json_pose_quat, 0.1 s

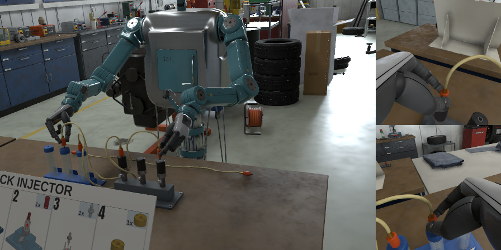R 704 -159 173, 44 57 -69, 81 -59 2, 2, tips 15 34 125, 16 58 126, 7 45 62. L 681 219 172, 49 -52 -70, -72 -69 0, 3, tips 15 -34 124, 16 -57 125, 7 -45 62. Base. Camera 1588 763 630, -84 -42 -34, -43 90 -5
{"right": {"position": [0.704, -0.159, 0.173], "rotation": [0.170, -0.819, -0.420, -0.353], "gripper": 0.002, "thumb": [0.015, 0.034, 0.125], "index": [0.016, 0.058, 0.126], "middle": [0.007, 0.045, 0.062]}, "left": {"position": [0.681, 0.219, 0.172], "rotation": [0.152, 0.847, -0.364, 0.356], "gripper": 0.003, "thumb": [0.015, -0.034, 0.124], "index": [0.016, -0.057, 0.125], "middle": [0.007, -0.045, 0.062]}, "base": [0.000, 0.000, 0.000]}

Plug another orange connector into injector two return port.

{"right": {"position": [0.705, -0.160, 0.168], "gripper": 0.000, "thumb": [0.016, 0.051, 0.120], "index": [0.018, 0.042, 0.120], "middle": [0.007, 0.045, 0.063]}, "left": {"position": [0.682, 0.219, 0.167], "gripper": 0.000, "thumb": [0.016, -0.048, 0.119], "index": [0.018, -0.044, 0.120]}}
